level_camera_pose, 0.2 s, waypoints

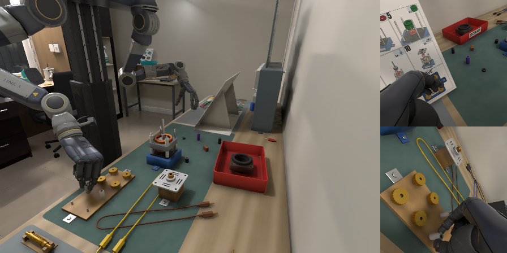R -288 367 435, -11 94 -32, 95 0 -32, 2, tips 15 33 125, 16 58 126, 7 43 74, -10 40 66, -21 40 59. L -25 299 1014, -24 91 -35, -82 0 57, 95, tips 15 8 124, 21 -101 126, 4 -102 125, -13 -102 121, -28 -100 105. Base. Camera 1202, 1 39 92, 100 -2 0
R428592359489594468595500468002t500500500i500500500m500500500r500500500l500500500 L494575503476591465418500557095t500500500i500500500m500500500r500500500l500500500 B500500500

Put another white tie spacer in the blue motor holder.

R428592359489594468595500468000t501510496i501490495m500500498r500501497l500500498 Ll500499500
